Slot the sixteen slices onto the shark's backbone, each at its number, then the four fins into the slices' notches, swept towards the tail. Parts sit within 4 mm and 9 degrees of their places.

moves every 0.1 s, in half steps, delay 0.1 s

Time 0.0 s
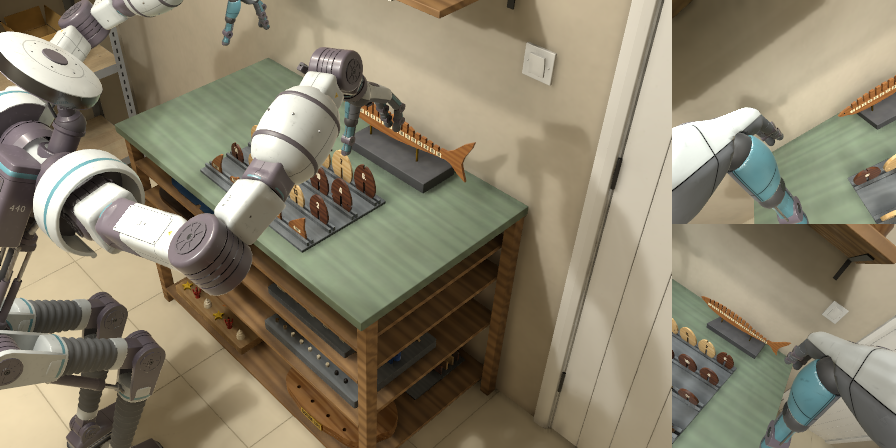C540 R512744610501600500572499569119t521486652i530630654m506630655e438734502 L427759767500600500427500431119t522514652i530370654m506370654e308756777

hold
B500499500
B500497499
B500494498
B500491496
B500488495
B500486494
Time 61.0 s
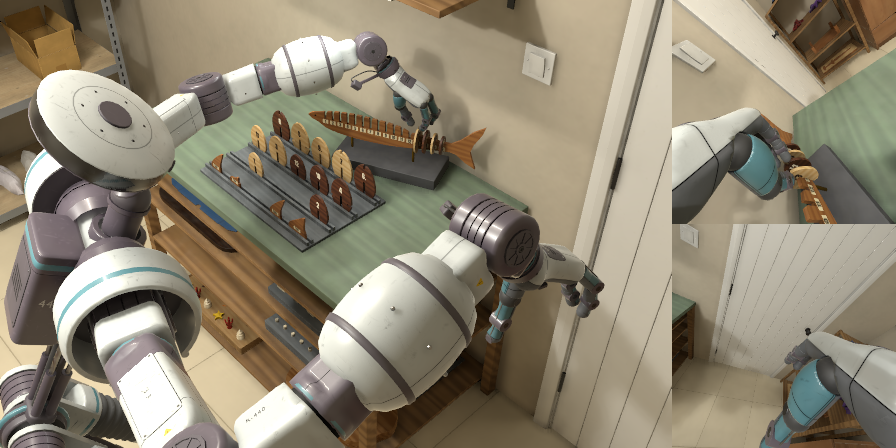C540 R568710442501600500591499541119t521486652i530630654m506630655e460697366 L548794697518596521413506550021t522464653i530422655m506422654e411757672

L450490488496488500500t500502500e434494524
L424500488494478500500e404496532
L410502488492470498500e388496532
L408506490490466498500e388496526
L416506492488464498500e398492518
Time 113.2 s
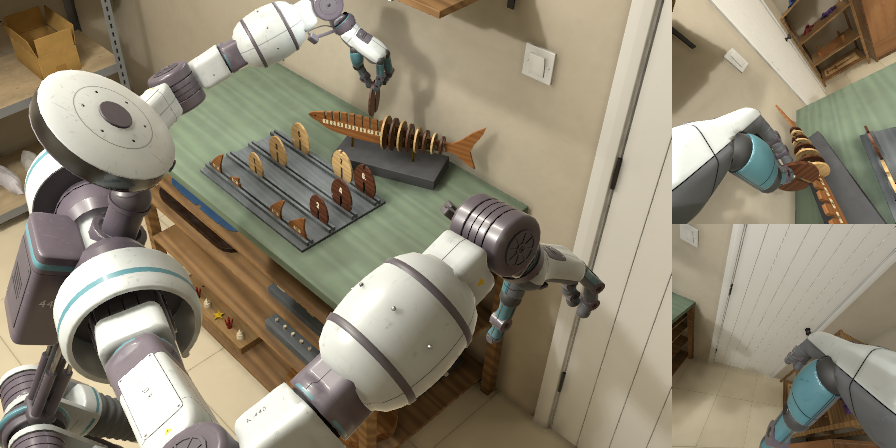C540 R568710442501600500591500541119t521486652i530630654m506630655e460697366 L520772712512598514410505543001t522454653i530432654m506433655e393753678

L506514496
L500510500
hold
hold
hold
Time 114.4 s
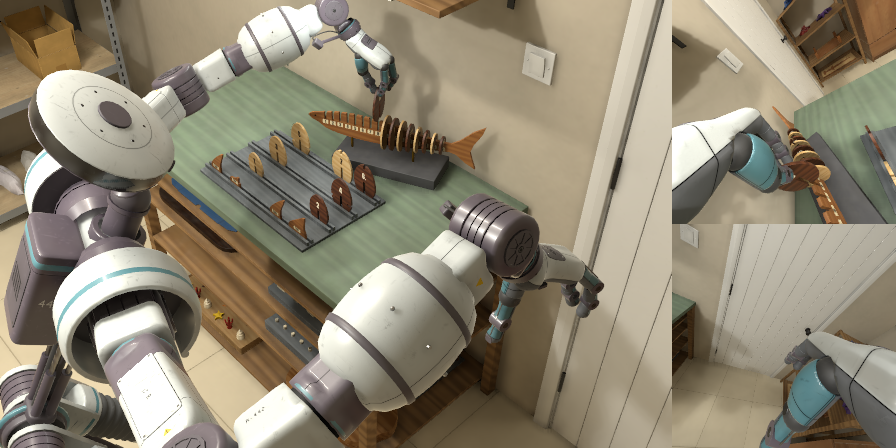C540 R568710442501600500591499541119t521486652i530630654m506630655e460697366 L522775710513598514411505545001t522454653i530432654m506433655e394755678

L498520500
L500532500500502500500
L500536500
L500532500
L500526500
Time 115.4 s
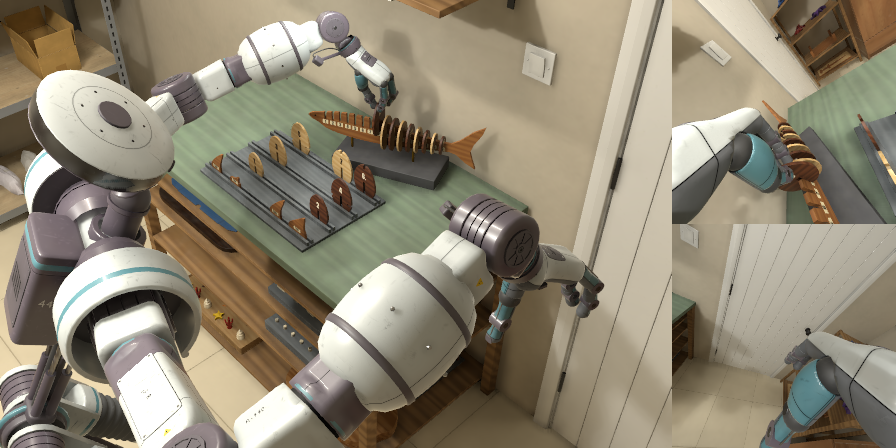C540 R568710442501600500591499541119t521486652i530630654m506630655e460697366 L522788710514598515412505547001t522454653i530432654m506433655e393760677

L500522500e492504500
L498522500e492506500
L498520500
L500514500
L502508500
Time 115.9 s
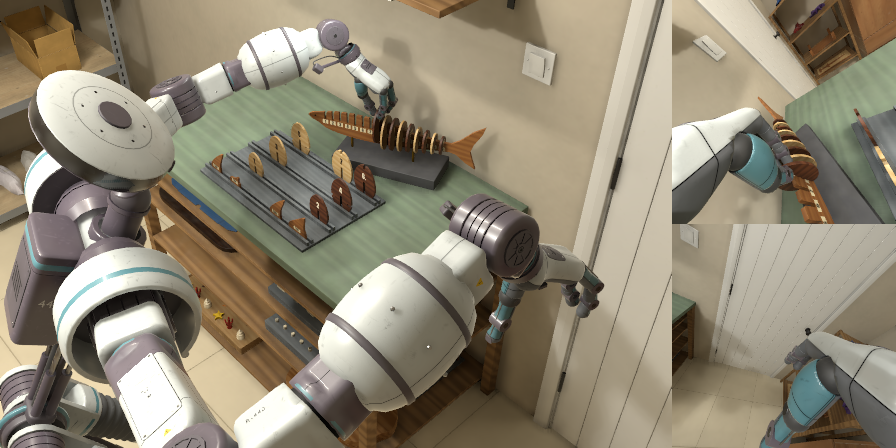C540 R568710442501600500591499541119t521486652i530630654m506630655e460697366 L522794710514598515412505547001t522454653i530432654m506433655e392762677

hold
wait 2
L500500500t500492497i500505498m500504498
L500502500t500499500i500501500m500501500
Lt500501500i500499500m500499500
hold
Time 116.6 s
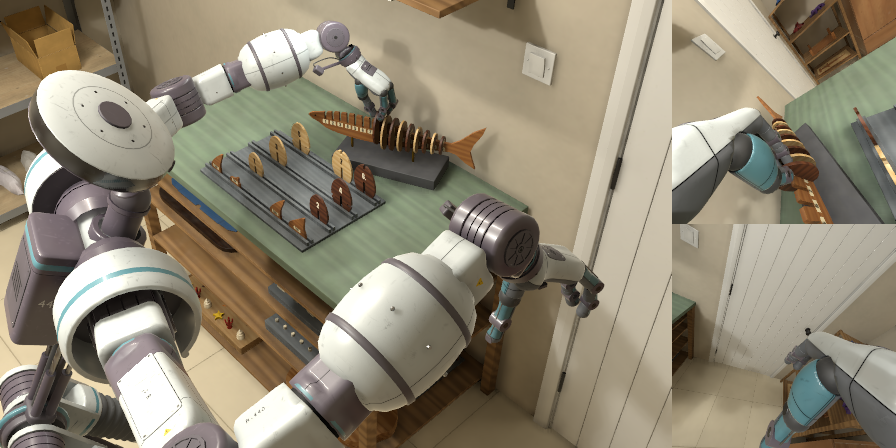C540 R568710442501600500591499541119t521486652i530630654m506630655e460697366 L522795710514598515412505547003t522455654i530432655m506433655e392762677

L500498500t500500499i500499500m500499500
L500494500t500501500i500499500m500499500
L500484500t500505500i500495500m500494500
L500472500t500509500i500491500m500490500
L498464500t500510500i500489500m500488500
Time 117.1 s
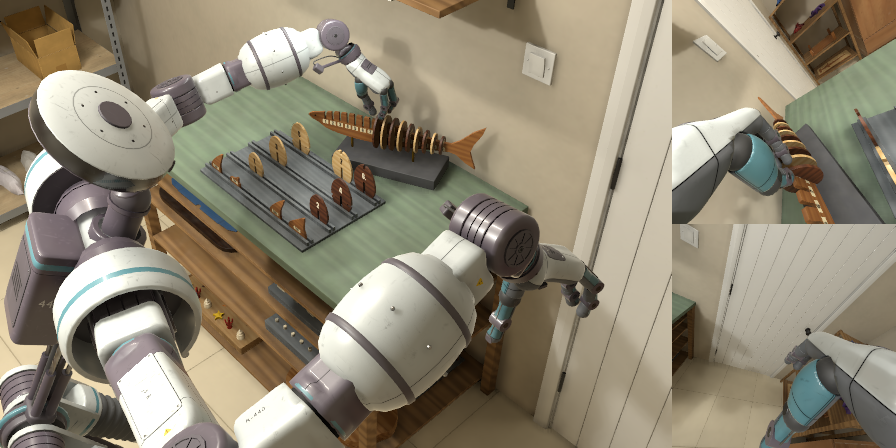C540 R568710442501600500591499541119t521486652i530630654m506630655e460697366 L522793710514598515412505547010t522459654i530428655m506428655e392762677

L498466498t500508500i500490500m500490500
L492478490500494500500
L484492482500488500500
L474502476500480500500
L470502470500474500500
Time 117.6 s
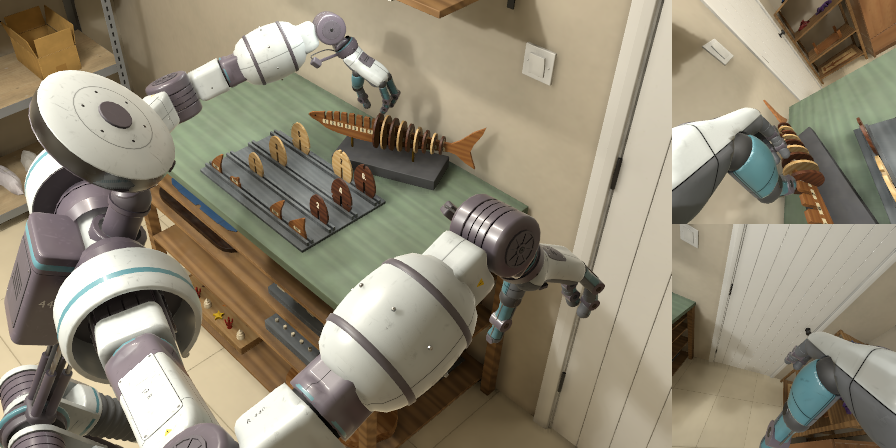C540 R568710442501600500591499541119t521486652i530630654m506630655e460697366 L520787708513598516409505542031t522468653i530416655m506416655e389760678

L470502468500468500500e438492510
L474502468500466498500e440490508
L476504470500464498500e448490506
L476506472498464498500
L478506474498464498500
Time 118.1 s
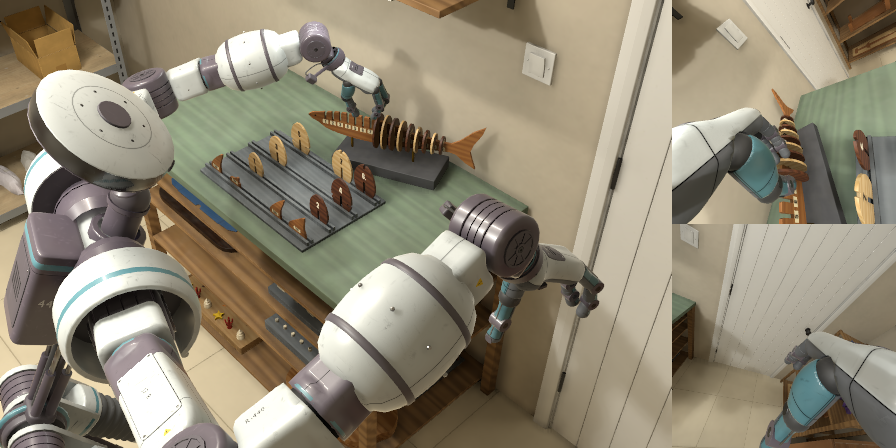C540 R568710442501600500591499541119t521486652i530630654m506630655e460697366 L512788700508598519401505513031t522468653i530416655m506416655e374758680

L478508476498464500500
L478508476500464500500
L478510478500464500500
L480514476500464500500
L480516476500462500500
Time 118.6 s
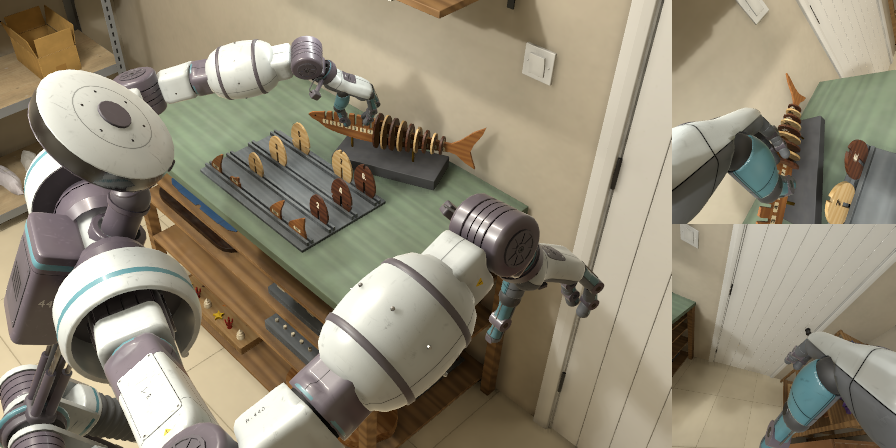C540 R568710442501600500591499541119t521486652i530630654m506630655e460697366 L506790694502598520402506480031t522468653i530416655m506416655e367758681

L480518478500462500500
L480522480500464500500
L480526480500466500500e502504500
L482528480500468500500e506504500
L486528484500472500500
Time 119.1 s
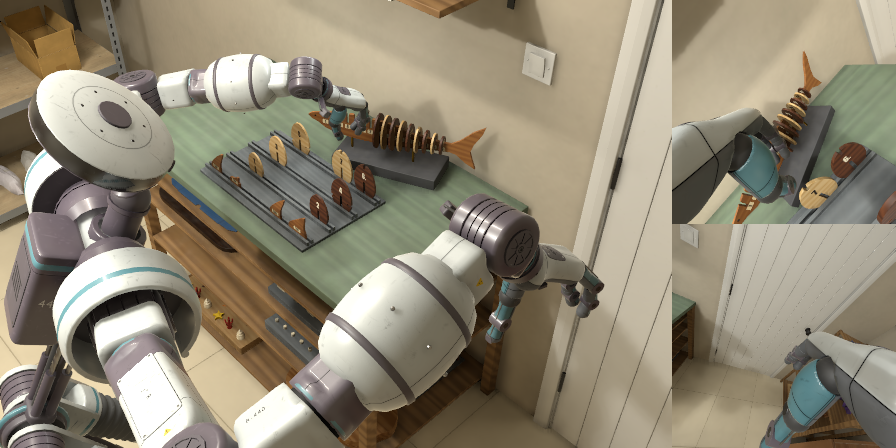C540 R568710442501600500591499541119t521486652i530630654m506630655e460697366 L501796688496598519414507449031t522468653i530416655m506416655e366759680

L490530486500476500500
L492530492500482500500
L494530494500490502500
L498526498500496502500
L500520498
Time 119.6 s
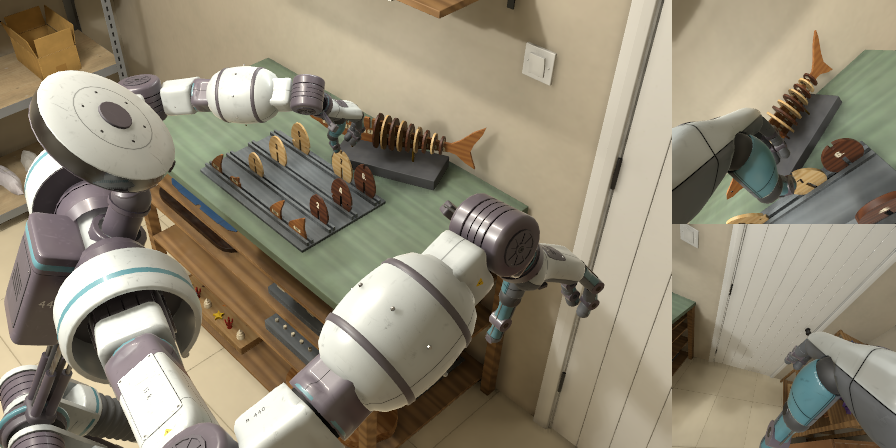C540 R568710442501600500591499541119t521486652i530630654m506630655e460697366 L498804686493598518424506436031t522468653i530416655m506416655e367762680

hold
hold
hold
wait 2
L500506502t500495500i500504500m500505500
L500512504t500494500i500505500m500506500
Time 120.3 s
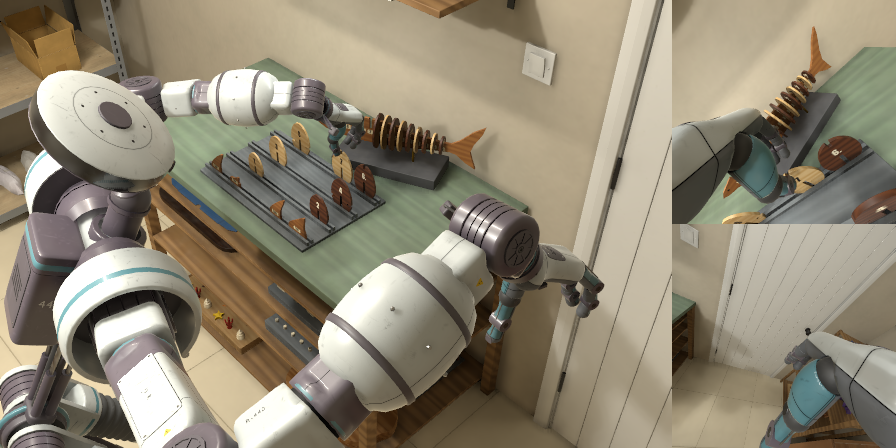C540 R568710442501600500591499541119t521486652i530630654m506630655e460697366 L498805685493598518424506436031t522468653i530416655m506416655e368763680

L500518504t500494500i500505500m500506500
L500520502498500500500t499495500i500505500m500506499
L500522500t499495500i500505500m500506499
L500520500t500495500i500505500m500506500
L500514500t500495500i500506500m500505500
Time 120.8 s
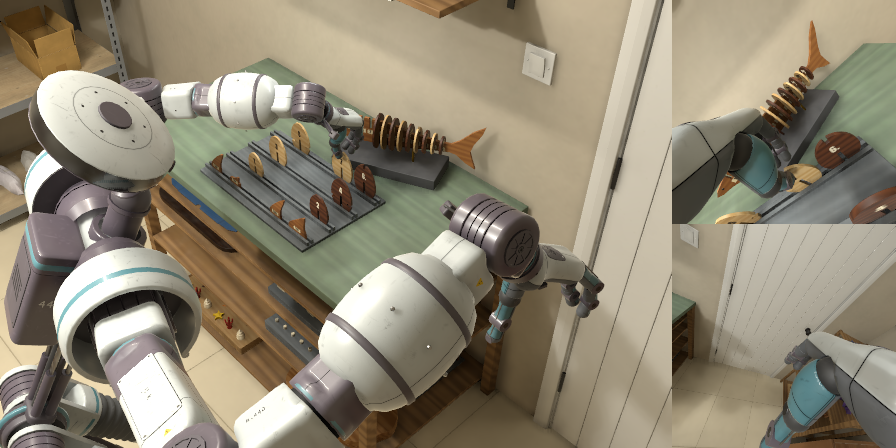C540 R568710442501600500591499541119t521486652i530630654m506630655e460697366 L498810686493598517424505435015t521460654i530424655m506426654e367764679

L500508502t500495500i500506500m500505500
Lt500495500i500506500m500505500
Lt500495500i500506500m500505500
Lt500496499i499502499m500501499
Lt501490496i499505497m500502498
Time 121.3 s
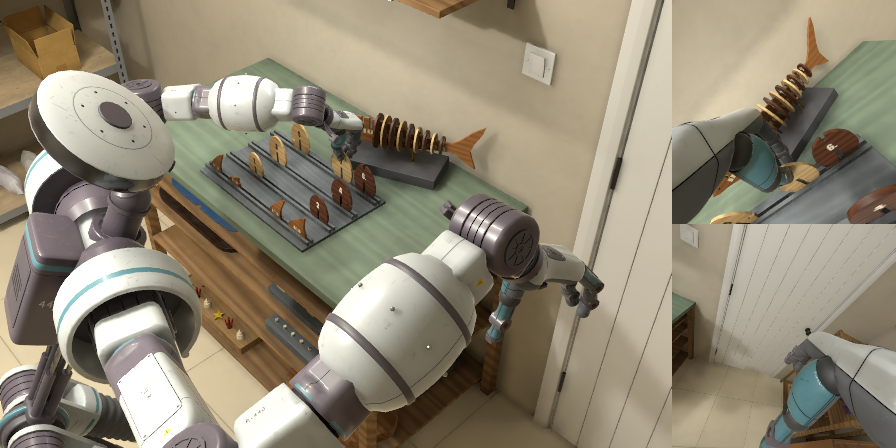C540 R568710442501600500591499541119t521486652i530630654m506630655e460697366 L498812686493598517424506436003t521455654i530431655m506432655e367765679

Lt502484494i499508496m500504497
Lt502483494i500510496m500506497
L500498500
L500494500i500510496
L500486500
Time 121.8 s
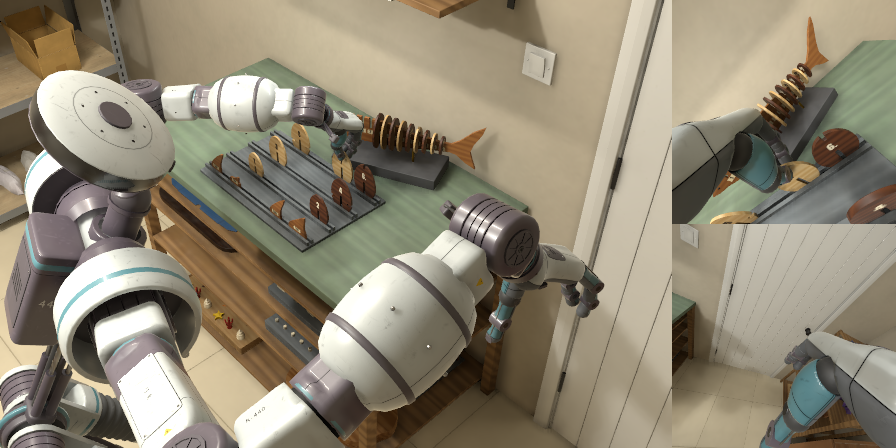C540 R568710442501600500591499541119t521486652i530630654m506630655e460697366 L498812686493598517424506436001t521453653i530432654m506431654e367765679

L500478500
L498468500500502500500
L496460502500506500500
L496450506500514500500e486474504
L498442510500524500500e476466506
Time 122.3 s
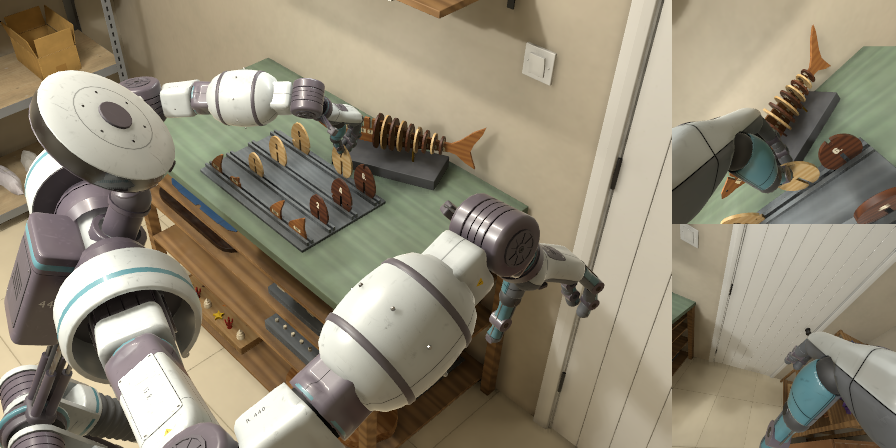C540 R568710442501600500591499541119t521486652i530630654m506630655e460697366 L498805686493598517423506437001t521453653i530432654m506431654e366763680

L502438514500532500500e478472504
L504446516500536500500e476476504
L508448518500536498500e486482502
L510454520498536500500e490484502
L512456520498536500500
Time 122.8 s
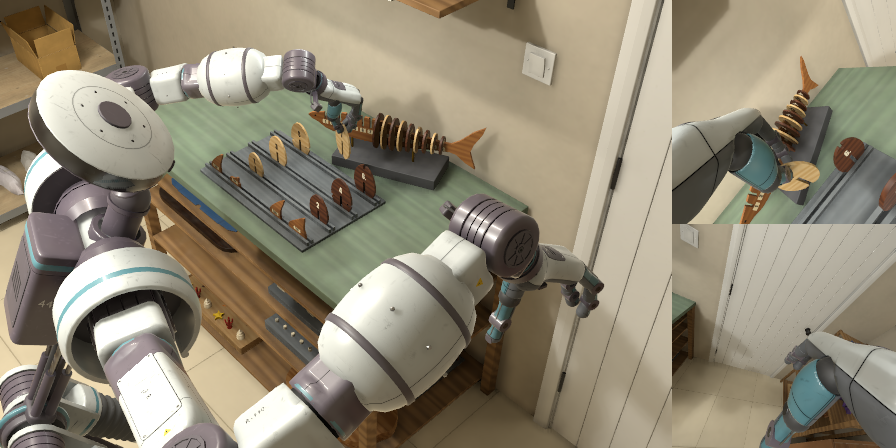C540 R568710442501600500591499541119t521486652i530630654m506630655e460697366 L498791690498598519408506461001t521453653i530432654m506431654e362756681

L514458520500536500500
L514462520500536500500
L518462522498538500500
L520464526498538500500
L520468528500536500500
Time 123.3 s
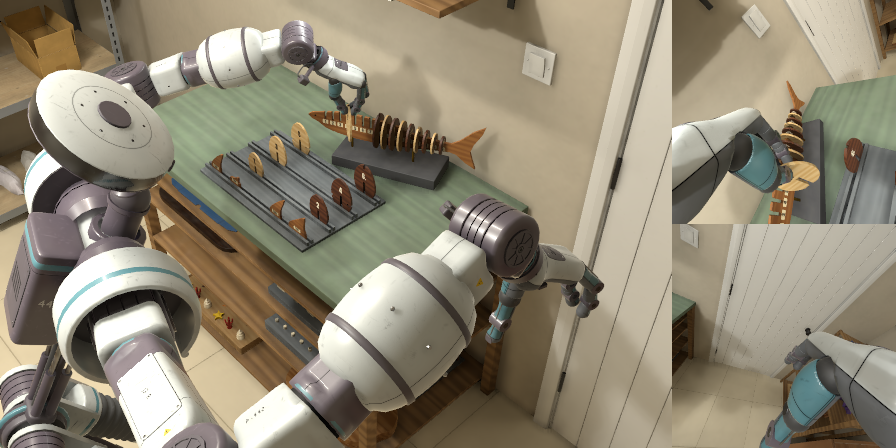C540 R568710442501600500591499541119t521486652i530630654m506630655e460697366 L502780695504598518400506493001t521453653i530432654m506431654e364754681

L522470528500536500500
L526472532500536500500
L530476538500534500500
L532482540500532500500
L532490540500528500500
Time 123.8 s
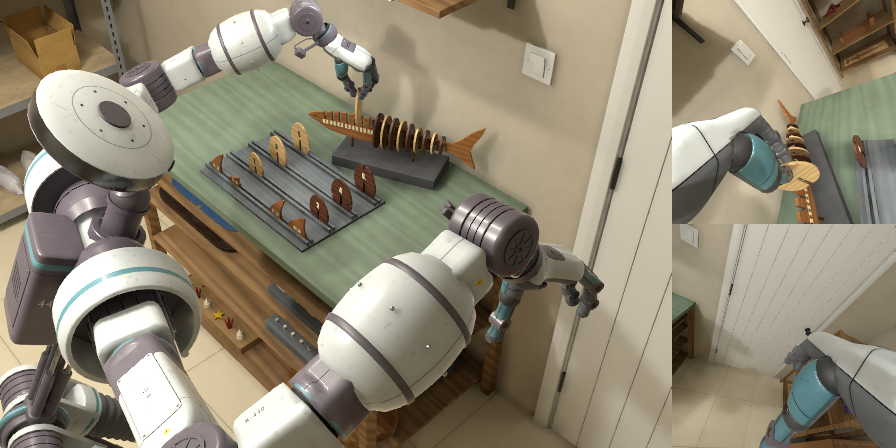C540 R568710442501600500591499541119t521486652i530630654m506630655e460697366 L509772703510598516404506526001t521453653i530432654m506431654e375754681

L530500538502524500500e556494492
L524508532502516500500
L516514524500508500500
L508516514500504500500
L502516504
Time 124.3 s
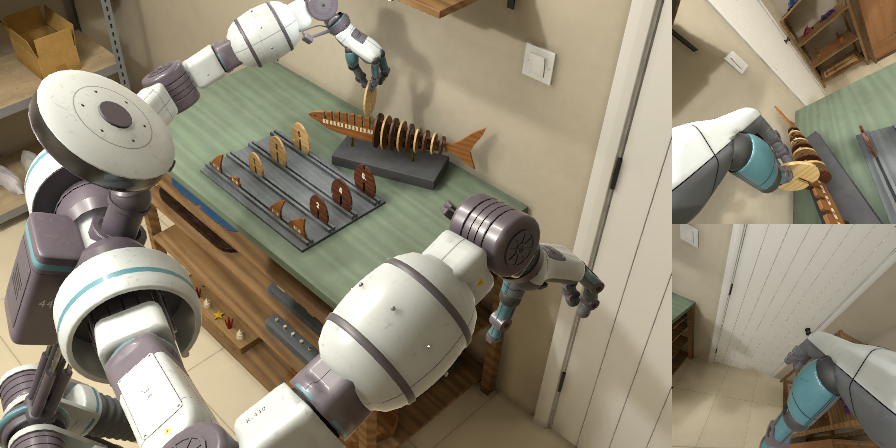C540 R568710442501600500591499541119t521486652i530630654m506630655e460697366 L516772712513598513410506543001t521453653i530432654m506431654e389753679

L500510500
hold
Lt501484495m501507497
hold
hold
hold
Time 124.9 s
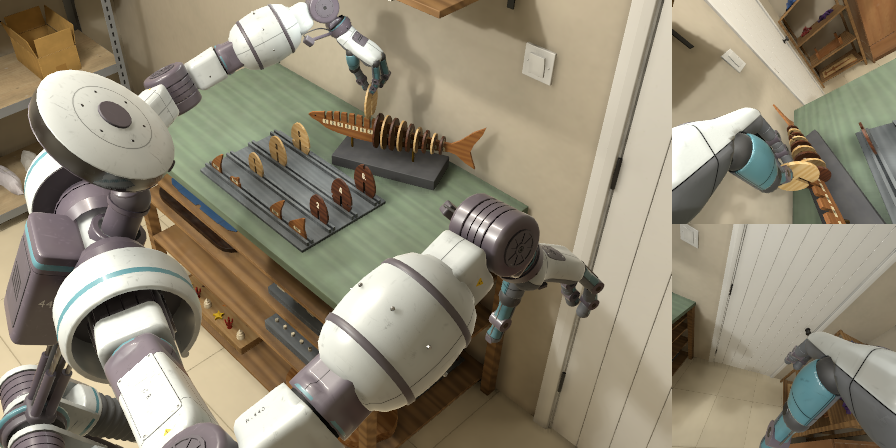C540 R568710442501600500591499541119t521486652i530630654m506630655e460697366 L516774713513598513410506544001t521453653i530432654m506432654e389754679

hold
L498504500502500500500
L498510500504500498500
L500522502
L500532502
L500538500
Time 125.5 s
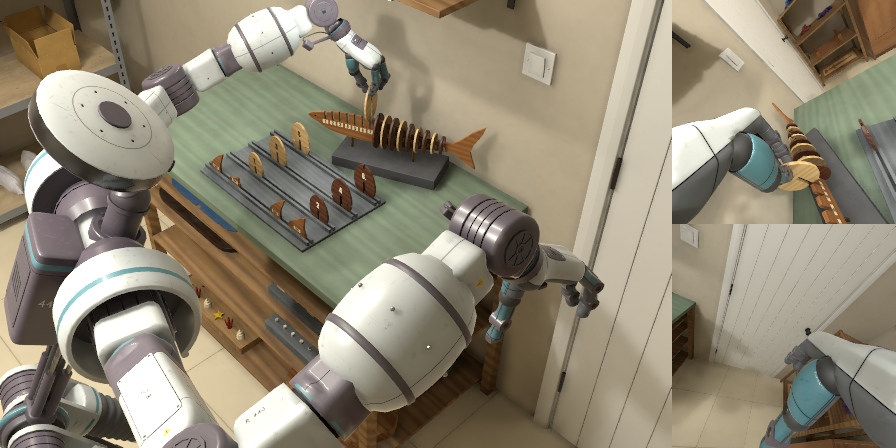C540 R568710442501600500591499541119t521486652i530630654m506630655e460697366 L516777713514598515410506544001t521453653i530432654m506432654e388755679

L500536500
L500530500
L500526498
L500522498
L500522500
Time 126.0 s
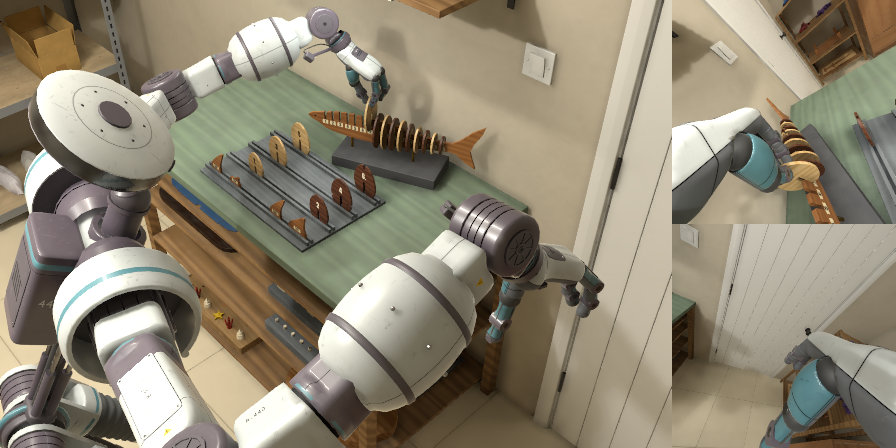C540 R568710442501600500591499541119t521486652i530630654m506630655e460697366 L516786713514598515410506544001t521453653i530432654m506432654e386759679

L500524500
L500524500e494504500
L500524500e496500502
L500522500
L498518500
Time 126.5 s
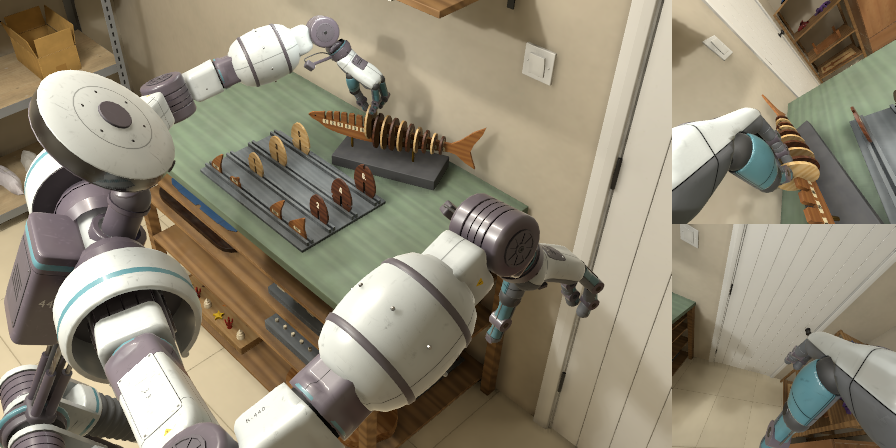C540 R568710442501600500591499541119t521486652i530630654m506630655e460697366 L516792713514598515410506544001t521453653i530432654m506432654e385760679

L498514500
L500508502
hold
L500500500
hold
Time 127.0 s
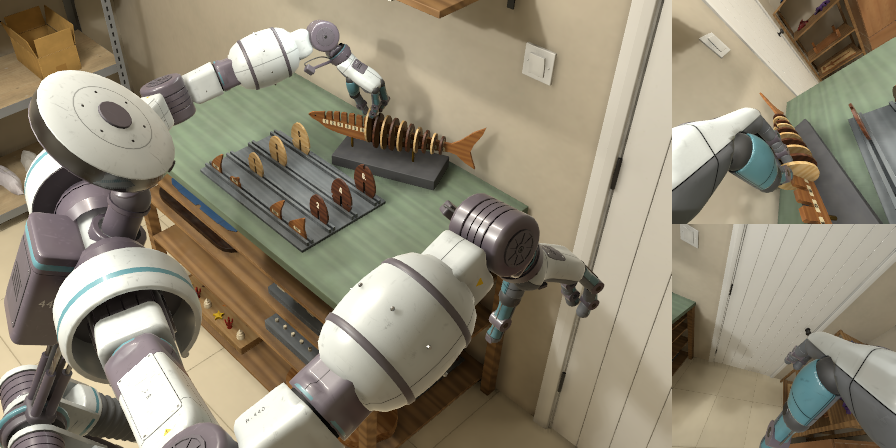C540 R568710442501600500591499541119t521486652i530630654m506630655e460697366 L516794713514598515410506544001t521453653i530432654m506432654e385761678

Lt501488496i499507498m500505497
L500502500t500496499i500502499m500502499
Lt500501500i500500499m500499500
Li500499500
Lt500501500m500499500
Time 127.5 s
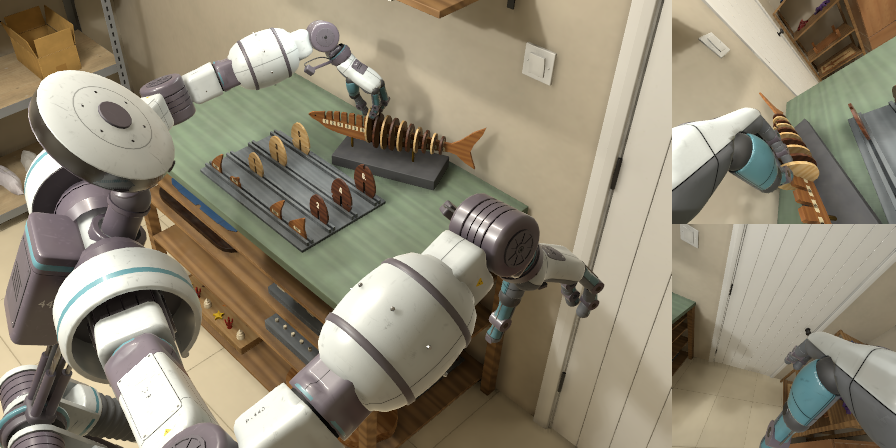C540 R568710442501600500591499541119t521486652i530630654m506630655e460697366 L516795713514598515410506544003t521455654i530431654m506431655e385762678

L500498500i500499500m500499500
L500494500t500503500i500497500m500497500
L500484500t500507500i500494500m500493500
L500472500t500509500i500490501m500491500
L500464500t500510500i500489500m500489500
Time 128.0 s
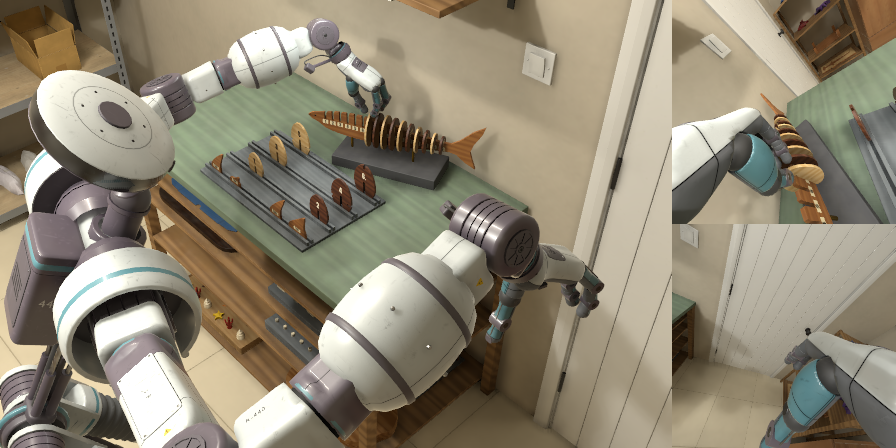C540 R568710442501600500591499541119t521486652i530630654m506630655e460697366 L516793713514598515410506544013t521459654i530426654m506425655e385761678

L496466498
L482480488500498500500
L464496478500492500500
L440510470500482500500
L422514466500474500500
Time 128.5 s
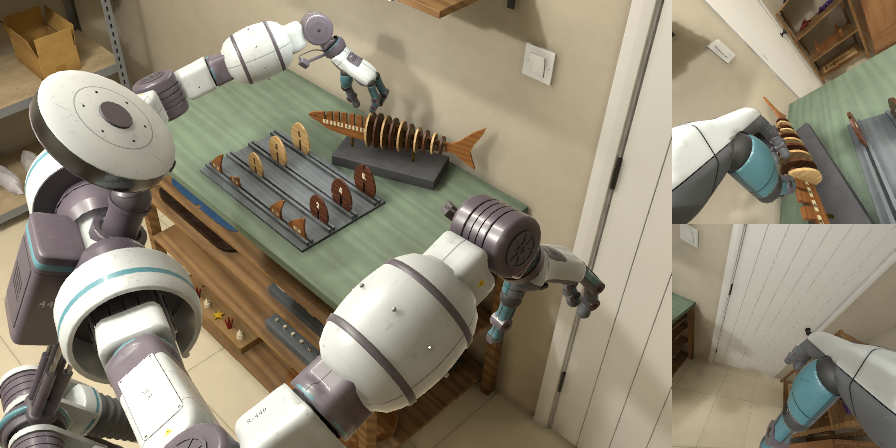C540 R568710442501600500591499541119t521486652i530630654m506630655e460697366 L511788710513598516409506540031t521467654i530416654m506416655e380759679

L414520466498468500500e380478506
L416520470496466500500e382470500
L422522476496464498500e396468496
L426522480498464498500
L430522484498464500500
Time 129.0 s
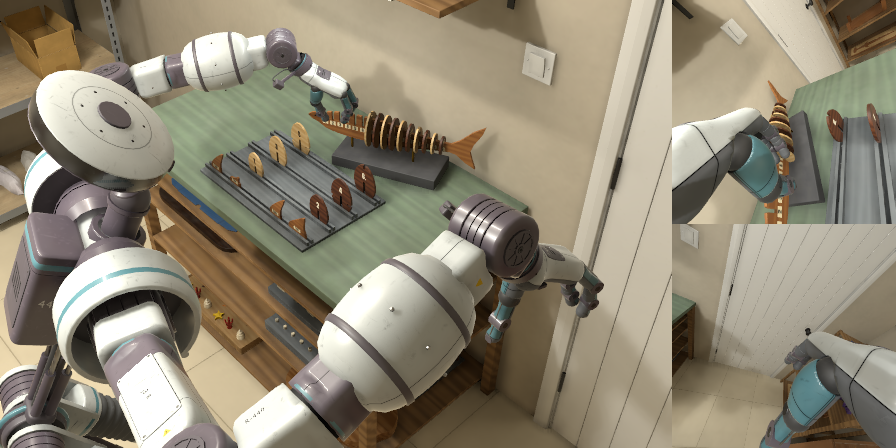C540 R568710442501600500591499541119t521486652i530630654m506630655e460697366 L490793702509598518401507511031t521468654i530416654m506416655e351754680

L430520486498462500500
L432520486498462500500
L430520488498464500500
L430522490496464500500
L430522492496462500500
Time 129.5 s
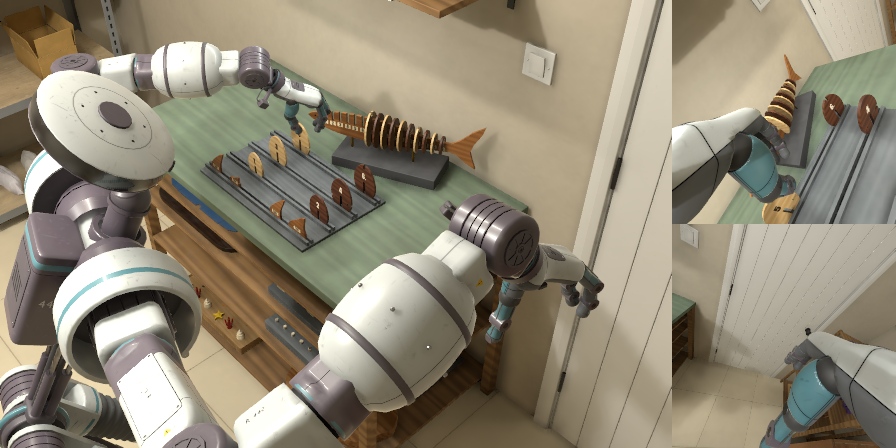C540 R568710442501600500591499541119t521486652i530630654m506630655e460697366 L471798699503598519403507477031t521468654i530416654m506416655e331745677

L428524492498462500500
L422526492498464502500
L416526492498464502500
L416526492498466500500
L422524492500472500500
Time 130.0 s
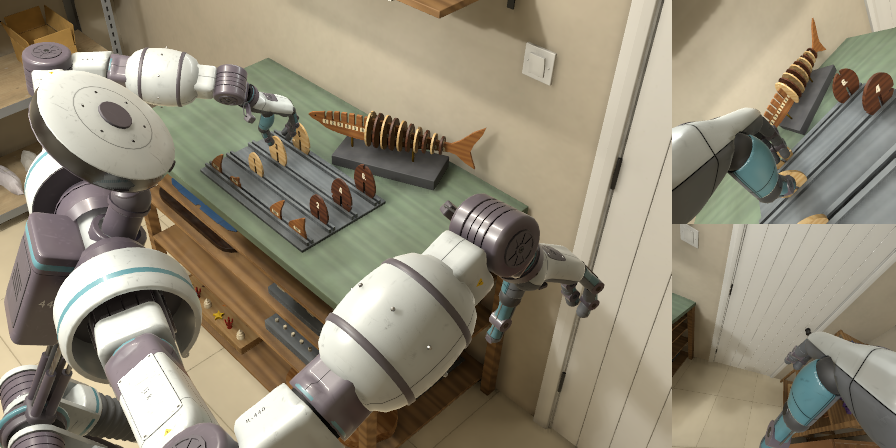C540 R568710442501600500591499541119t521486652i530630654m506630655e460697366 L450805696497599517416506446031t521468654i530416654m506416655e317734671

L430522494500480500500e460468476
L446518494498488502500
L464514496
L482516498
L494516500500500500500
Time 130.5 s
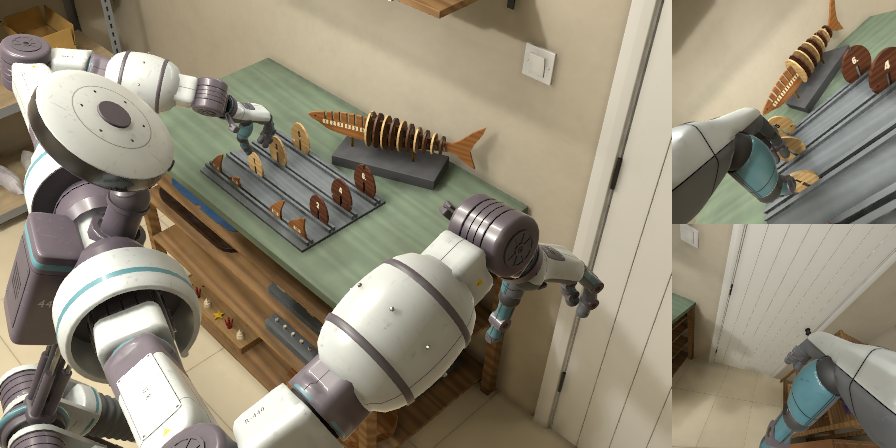C540 R568710442501600500591499541119t521486652i530630654m506630655e460697366 L436810695494599515424506436031t521468654i530416654m506416655e307726666

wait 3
L500500500
hold
hold
L500506502t500494500i500503500m499504500
L500512502t500493500i500504500m499505500
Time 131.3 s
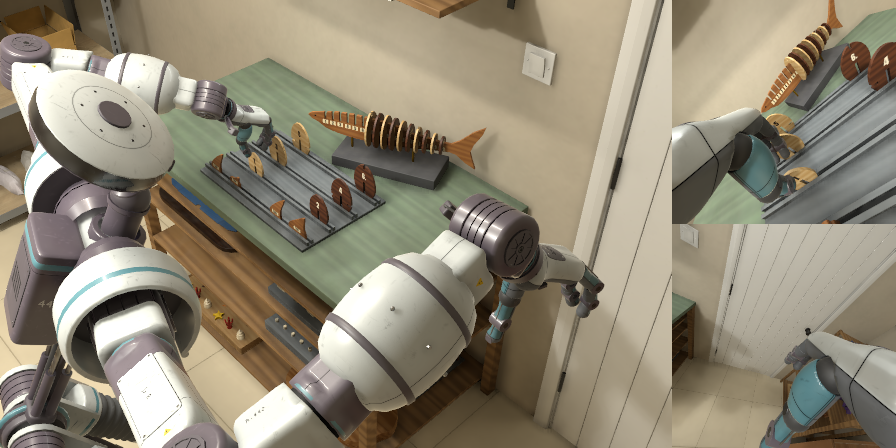C540 R568710442501600500591499541119t521486652i530630654m506630655e460697366 L435812695495599515424506436031t521468654i530416654m506416655e307726666

L500518500t500493500i500504500m500505500
L500522500t500494500i500504500m500506500
L500524502t500495500i500504500m500506500
L500522500t500495500i500504500m500506500
L500514500t500495500i500505500m500506500
